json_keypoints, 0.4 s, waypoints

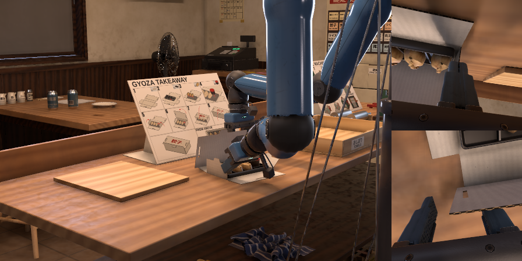R 543 -161 840, -9 1 -100, 11 99 0, 59. L 410 46 839, 78 -9 -62, 11 99 0, 0. Base. Camera -643 1154 1241, 72 -67 -19, -68 -73 -1
{"right": {"points": [554.3, -162.1, 959.0, 538.6, -200.7, 839.7, 547.2, -121.9, 839.4]}, "left": {"points": [315.7, 57.0, 913.1, 410.8, 56.4, 839.1, 408.5, 36.1, 839.2]}, "base": [0.0, 0.0, 0.000]}

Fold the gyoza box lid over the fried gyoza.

{"right": {"points": [564.1, -164.9, 933.4, 547.6, -202.7, 814.0, 556.2, -124.0, 814.1]}, "left": {"points": [316.1, 57.3, 911.9, 411.2, 56.8, 838.0, 409.0, 36.9, 838.0]}, "base": [-0.1, 0.1, 0.000]}
